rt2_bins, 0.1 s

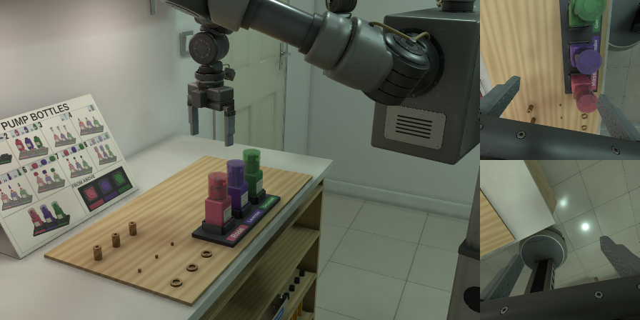R 488 -311 298, 0 0 -100, 0 -100 0, 110. L 485 285 225, 0 -1 -100, -100 8 0, 110. Base. Camera -285 1118 595, 59 -72 -36, -77 -63 0

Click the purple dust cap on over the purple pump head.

0 128 128 128 128 128 128 0 129 129 128 128 128 128 1 128 128 128
